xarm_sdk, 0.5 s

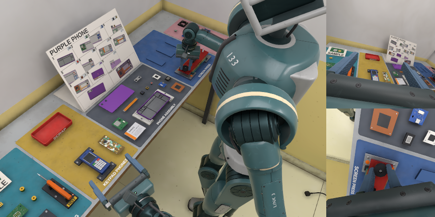R 272 -442 51, 0 0 -100, 99 16 0, 29. L 380 309 268, 80 -59 -7, -58 -80 12, 110. Base. Camera 197 677 993, 10 -65 -75, -97 -22 6
right.set_servo_cartesian([272.1, -442.0, 51.4, 180.0, 0.1, 99.0])
right.set_gripper_position(222)
left.set_servo_cartesian([379.8, 308.8, 268.0, 121.3, -82.2, 22.6])
left.set_gripper_position(850)
base.move(0.0, 0.0, 0.0)

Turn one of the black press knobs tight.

right.set_servo_cartesian([272.6, -441.5, 52.3, 179.9, -0.5, 34.1])
right.set_gripper_position(152)
left.set_servo_cartesian([379.3, 309.1, 268.0, 120.9, -82.2, 23.0])
base.move(-0.1, 0.0, 0.0)
